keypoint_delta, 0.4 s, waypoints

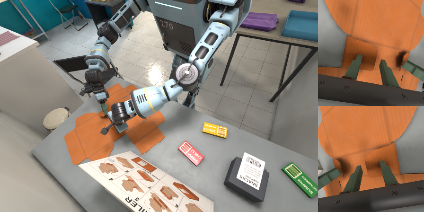R -394 660 477, 3 87 -49, -54 42 72, 42. L -310 662 369, -46 87 17, -54 -42 72, 42. Base. Camera 700, -9 80 59, 99 11 0

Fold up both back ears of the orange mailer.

R516435529489517520487503524 L532435499514517484518503480 B500500500
